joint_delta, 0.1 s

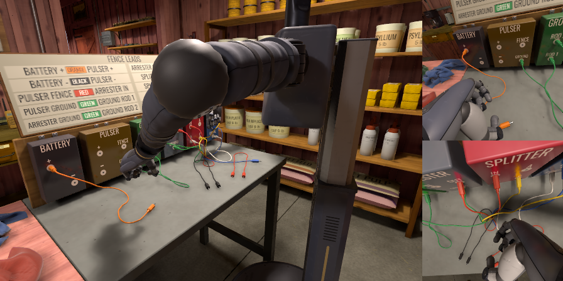R joints 80 70 -94 117 -79 63 -72, 407 -189 194, -27 83 -48, 29 -41 -87, 16, tips 17 25 106, 17 69 108, 7 43 74, -10 41 66, -22 39 59. L joints 88 80 -120 124 -149 29 -87, 454 266 138, 5 -42 -91, -99 -11 0, 17, tips 17 -25 107, 17 -69 107, 6 -44 74, -10 -40 66, -21 -39 59. Torso joints 783. Base. Camera 14 823 471, 34 -89 -31, -94 -35 -2

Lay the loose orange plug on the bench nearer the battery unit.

R500499500500500500501501t500500500i500501500m500500500r500500499l500500500 L479492504489470490524500t499500500i500500500m500500499r500500500l500499499 B500500500
